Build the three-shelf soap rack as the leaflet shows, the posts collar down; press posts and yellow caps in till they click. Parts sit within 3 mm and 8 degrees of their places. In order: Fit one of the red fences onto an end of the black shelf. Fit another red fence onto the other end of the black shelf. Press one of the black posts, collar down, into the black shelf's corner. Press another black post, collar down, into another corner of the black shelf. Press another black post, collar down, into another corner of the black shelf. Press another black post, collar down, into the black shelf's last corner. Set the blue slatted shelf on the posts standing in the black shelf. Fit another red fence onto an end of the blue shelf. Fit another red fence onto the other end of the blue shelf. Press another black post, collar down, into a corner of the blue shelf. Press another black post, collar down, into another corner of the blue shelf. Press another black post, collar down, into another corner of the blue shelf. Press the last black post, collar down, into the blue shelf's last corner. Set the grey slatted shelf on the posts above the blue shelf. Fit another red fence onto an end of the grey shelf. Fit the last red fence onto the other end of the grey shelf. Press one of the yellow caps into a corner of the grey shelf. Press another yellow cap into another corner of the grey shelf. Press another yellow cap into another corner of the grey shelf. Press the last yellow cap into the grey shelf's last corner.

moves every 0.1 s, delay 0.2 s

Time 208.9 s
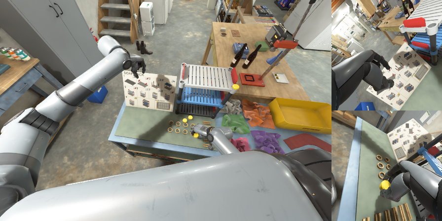C558 R553685321499600500427499568026t516524623i525566624m506567624r487540560e593605226 L462611382498600502453501412019t517478624i526429625m506456575r487460566e401578287 E490559

R516454518
R516454518
R516454518r500501498
R516454519e513491513
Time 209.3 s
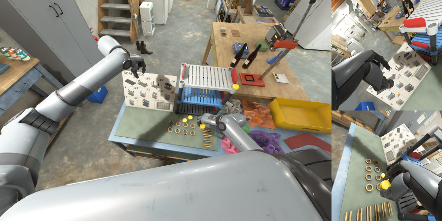C559 R560664329499600500427499568026t516524623i525566624m506567624r487541558e602599229 L462611382498600502453501412019t517478624i526429625m506456575r487460566e401578287 E490559

R516455520
R516455521
R516456522
R516456523500500499500
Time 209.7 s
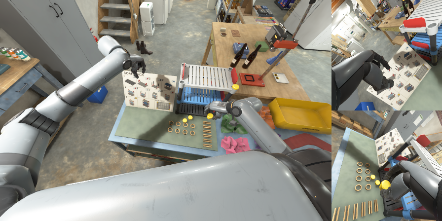C558 R568641339499600500427499568026t516524623i525566624m506567624r487542556e608595236 L462611382498600502453501412019t517478624i526429625m506456575r487460566e401578287 E490559

R516457524
R516458526
R516460528
R517462531
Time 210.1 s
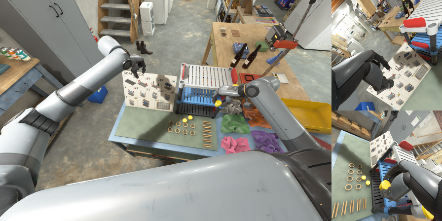C558 R575622350500600500427499568026t516524623i525566624m506567624r487542556e613590248 L462611382498600502453501412019t517478624i526429625m506456575r487460566e401578287 E490559

R517466534
R518469537
R520473540
R521477542
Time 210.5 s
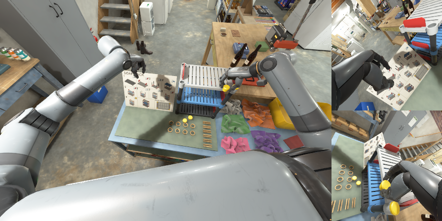C558 R582609363499600500427499568026t516524623i525566624m506567624r487542556e616584264 L462611382498600502453501412019t517478624i526429625m506456575r487460566e401578287 E490559

R522482543
R522485545
R523488546
R523491545t506535487r500501500
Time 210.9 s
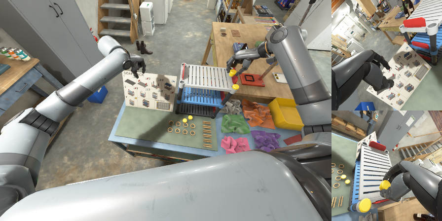C558 R591600382499600500427499568026t516524623i525566624m506567624r487542556e613576283 L462611382498600502453501412019t517478624i526429625m506456575r487460566e401578287 E490559

R521499541
R518509535
R512521524
R506529514
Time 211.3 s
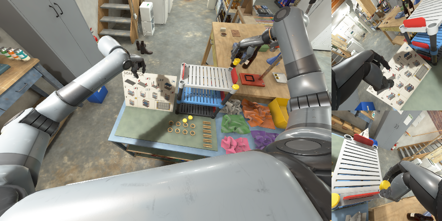C559 R601599400499600500427499568026t517524623i525566624m506567624r486543556e604569301 L462611382498600502453501412019t517478624i526429625m506456575r487460566e401578287 E490559

R503524506
R501514502
R500508500
R500505499
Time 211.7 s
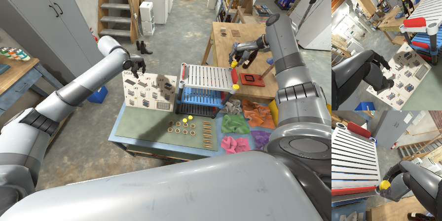C559 R603609404499600501427499569026t517524623i525566624m506567624r486543556e599569305 L462611382498600502453501412019t517478624i526429625m506456575r487460566e401578287 E490559

hold
hold
hold
R500504499501500500500
R499508499503500500500
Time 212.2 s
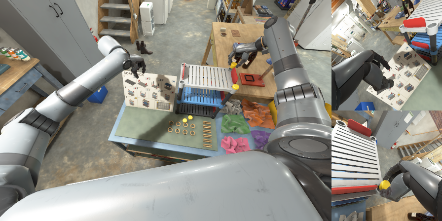C559 R603610404500600501427499569026t517524623i525566624m506567624r486543556e599570305 L462611382498600502453501412019t517478624i526429625m506456575r487460566e401578287 E490559

R499511499
R500511499
R500514499
R500516500
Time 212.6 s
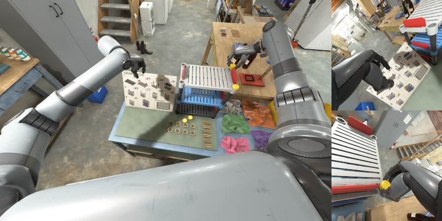C558 R603614404499600504427497569026t517524623i525566624m506567624r486543556e600573303 L462611382498600502453501412019t517478624i526429625m506456575r487460566e401578287 E490559

R500515500
R500515499
R500515499
R500514500t504535487m500483493
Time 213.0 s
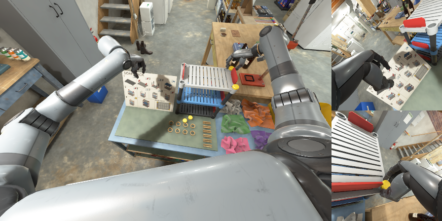C558 R603617405500600505427496569026t517524623i525566624m506567624r486543556e599574304 L462611383498600502453501412019t517478624i526429625m506456575r487460566e402578288 E490559

R500510500
R500505500
R500501500
R500498500
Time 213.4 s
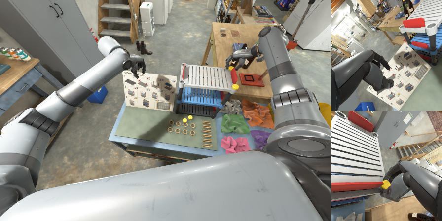C558 R603617405500600504427497569026t517524623i525566624m506567624r486543556e599574304 L462611383498600502453501412019t517478624i526429625m506456575r487460566e401578287 E490559

R500497499
R500496499
hold
hold
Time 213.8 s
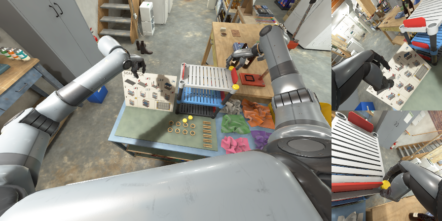C559 R603617404500600503427498569026t517524623i525566624m506567624r486543556e599574303 L462611382498600502453501412019t517478624i526429625m506456575r487460566e401578287 E490559

hold
R500498500
Rt503527491i499487496m500487495
R500501499t501509498i500495499m500495499
R500504499t500499500i500501500m500501500
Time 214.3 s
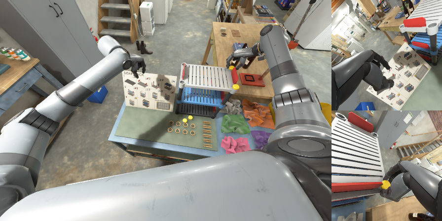C559 R603616404500600503427497569026t517524623i525566624m506567624r486543556e599574303 L462611382498600502453501412019t517478624i526429625m506456575r487460566e401578287 E490559

Rt500499500i500501500
R499502499t500499500i500502500m500502500
R500501500t500498500i500502500m500502500
R500499500t500495500i501505500m500505500r500499502
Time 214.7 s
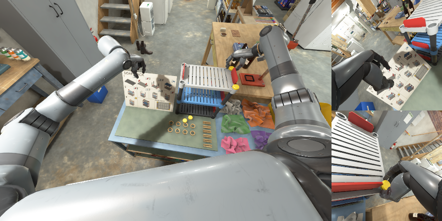C558 R603617404500600504427497569031t517522623i525569625m506569625r486543556e599574303 L462611382498600502453501412019t517478624i526429625m506456575r487460566e401578287 E490559

R500493500t500491500i501511500m500511499r500499505
R499486499t500489500i501513500m500513500r500497506
R498476496t500493500i501509500m500509500r500498506
R496470491r500499505
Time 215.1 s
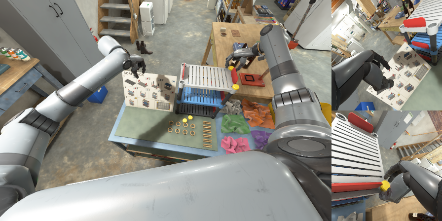C559 R603614404500600504427497569050t517513624i526579625m506580624r487541561e600573303 L462611382498600502453501412019t517478624i526429625m506456575r487460566e401578287 E490559

R489474480500498500500
R482485468499497500500r500500502
R476494459499496501500
R473499454499496501500
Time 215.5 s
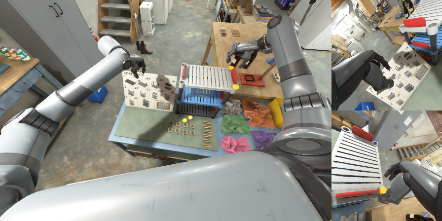C559 R598604396500600503426498567057t517510623i527583625m506584625r487540566e607575294 L462611382498600502453501412019t517478624i526429625m506456575r487460566e401578287 E490559

R472503453499496500500
R471506454499496500500
R471511456499495501500
R471515457499495501500
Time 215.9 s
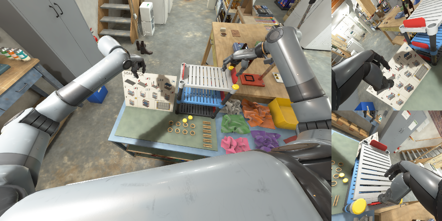C558 R586605376500600503422498562057t517510623i527583625m506584625r487540566e614580276 L462611382498600502453501412019t517478624i526429625m506456575r487460566e401578287 E490559

R472521459499496501500
R472526462499496501500
R473533466499496500500e499510472
R473538472499495500500
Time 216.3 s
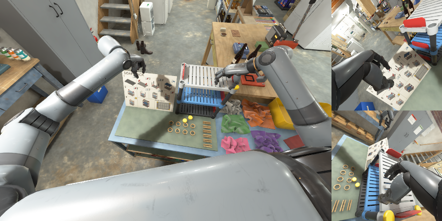C558 R572615356500600502417498556057t517510623i527583625m506584625r487540566e615586261 L462611382498600502453501412019t517478624i526429625m506456575r487460566e401578287 E490559

R471540478499495501500
R468539485499495500500
R463536495499494500500
R460532505500493500500
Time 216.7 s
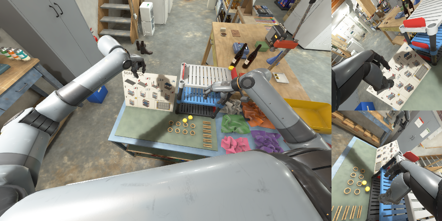C558 R560631348500600501414499551057t517510623i527583625m506584625r487540566e612591254 L462611382498600502453501412019t517478624i526429625m506456575r487460566e401578287 E490559

R464533511500494500500
R471536512500495500500
R479539509500495501500
R486541506500497501500
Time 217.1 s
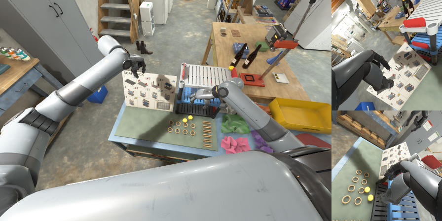C559 R544648351500600500409500541057t517510623i527583625m506584625r487540566e606597263 L462611382498600502453501412019t517478624i526429625m506456575r487460566e401578287 E490559

R490542504500499500500
R493543503
R494543503
R495543502e482513503
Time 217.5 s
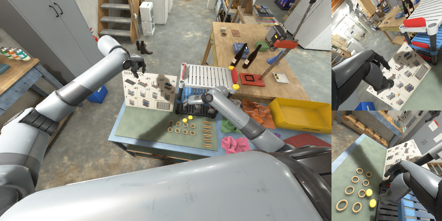C558 R540665353500600499408500540057t517510623i527583625m506584625r487540566e599603267 L462611382498600502453501412019t517478624i526429625m506456575r487460566e401578287 E490559

R496544502e481513503
R498544501
R499541500
R499536500500500500500
